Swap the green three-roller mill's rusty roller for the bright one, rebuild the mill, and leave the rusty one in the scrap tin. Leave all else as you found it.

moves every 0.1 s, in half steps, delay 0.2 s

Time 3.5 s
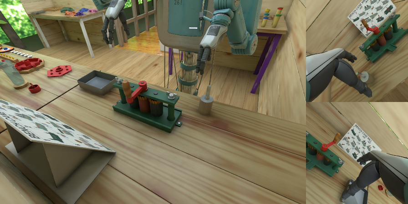C540 R459548419500600500446500416096t515488623i521606624m504606625e427520494 L546570387500600500554500584096t515512623i521394624m504394625e605571433

hold
B504498503
B514494509
B522490515
B522490514
B512495507
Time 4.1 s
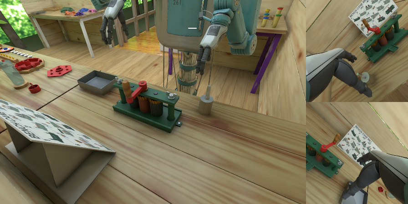C540 R458548415500600500448500415096t515488623i521606624m504606625e425520491 L545570385500600500552500585096t515512623i521394624m504394625e603571432

hold
hold
hold
hold
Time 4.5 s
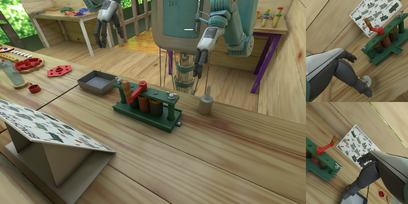C540 R455548410500600500450500414096t515488623i521606624m504606625e420520484 L542570382500600500550500586096t515512623i521394624m504394625e599571430

hold
hold
R502502499t500502501i500498501m500497500 L480498499500516500500t500498501i500502501m500503500e510492469
R500508494t500508501i500492501m500492500 L453498497500536500500t500492501i500508501m500508500e509486449
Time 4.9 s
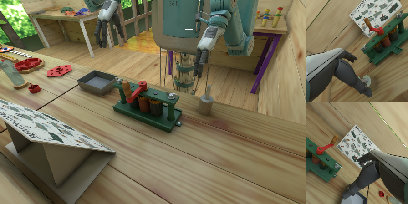C540 R455548410500600500450500414096t515488623i521606624m504606625e420520485 L542570382500600500551500586096t515512623i521394624m504394625e599571430

R501512488t500511501i500489501m500488500 L429496495500556500500t500489501i500511501m500512500
R501514486t500512501i500487500m500488500 L415496495500570500500t500488500i500513500m500512500
R502518484t500512500i500489500m500488500 L406494495500576500500t500488500i500511500m500512500
R502522482t500512500i500489500m500488500 L402494494501576502500t500488500i500512500m500512500
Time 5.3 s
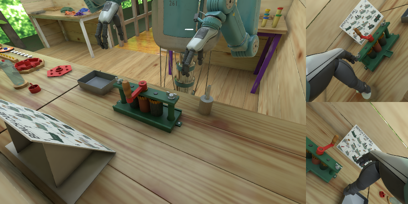C540 R455550409500600500450500414089t515495624i521598626m504599625e420521484 L533570382501600500569500572088t515505624i521402626m504401625e599569421

R503526478t500511500i500488500m500488500 L401492494501578502500t500486500i500512500m500512500
R504528476t500512500i500488500m500488500 L401492494500578502500t500487500i500512500m500512500e441456430
R502530474t500511500i500489500m500488500 L402492494500578502500t500489500i500512500m500512500e440444425
R503530472t500509500i500495500m500495500 L406494495501576502500t500490500i500505500m500510500e440432425
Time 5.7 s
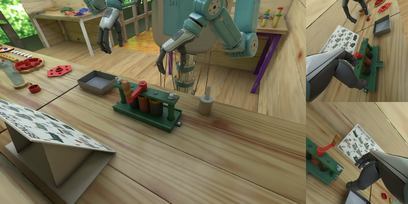C540 R455555404500600500450500414057t515510625i521582625m504583625e422523482 L511569380501600500598499518055t515488624i521419625m504417625e589563407

R505530472t500502500i500496500m500495500 L419496494501570502500t500498500i500505500m500505500e445426433
R504530474t500503500 L435498490500560502500t500498500i500503500m500503500e447430450
R504530474i500497500 L448500485500542502500i500502500
R504530474t500509498i500493499m500496499 L454506476500522502500t500491499i500506499m500504499
